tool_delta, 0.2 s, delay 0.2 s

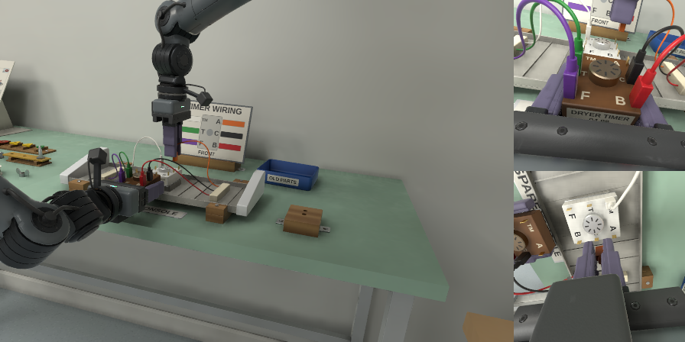R -185 218 816, 0 100 0, 25 0 97, 11. L -228 279 730, 26 7 96, 97 0 -26, 62. Base. Camera 309, 2 30 95, 100 -7 0

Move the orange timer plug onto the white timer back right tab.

R500521514500500500489 L501500500500500500490 B500500500
